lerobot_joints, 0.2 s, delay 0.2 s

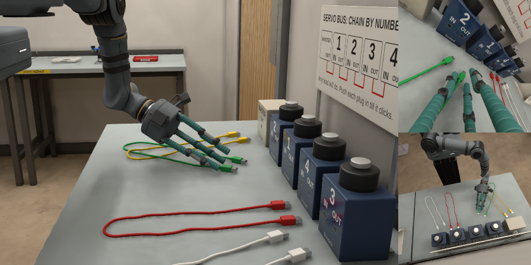R joints 2 -79 96 74 127 -77 100, 540 237 832, 81 -36 -46, 42 -18 89, 36. Torso joints 876. Base. Camera 446 -684 1195, 5 95 -31, 100 -5 -1
{"j1.pos": 2.2, "j2.pos": -79.0, "j3.pos": 95.8, "j4.pos": 73.7, "j5.pos": 127.2, "j6.pos": -76.8, "j7.pos": 100.1, "grip.pos": 28, "t1.pos": 876.0, "forward.pos": 0.0, "left.pos": 0.0, "turn_left.pos": 0.0}

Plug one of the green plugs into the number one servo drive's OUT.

{"j1.pos": 2.0, "j2.pos": -77.9, "j3.pos": 97.4, "j4.pos": 72.1, "j5.pos": 126.1, "j6.pos": -76.4, "j7.pos": 100.3, "grip.pos": 23, "t1.pos": 876.0, "forward.pos": 0.0, "left.pos": -0.1, "turn_left.pos": 0.0}
